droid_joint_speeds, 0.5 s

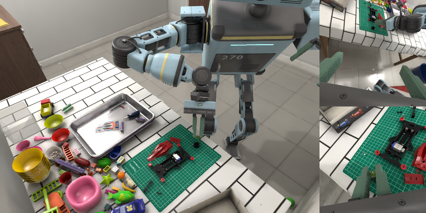R joints 131 55 -106 135 -141 78 93, 528 -225 70, 71 -4 -71, -6 -100 0, 12. L joints 30 137 19 136 6 24 -48, 400 124 263, 25 -75 -61, -83 -49 27, 110. Torso joints 275. Camera 1036 -285 691, -72 -10 -69, -8 99 -6

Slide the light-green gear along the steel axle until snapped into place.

[-0.02, 0.00, -0.01, -0.01, -0.03, -0.01, 0.01, 1.00, 0.00, 0.00, 0.00, 0.00, 0.00, 0.00, 0.00, 0.00, 0.000]
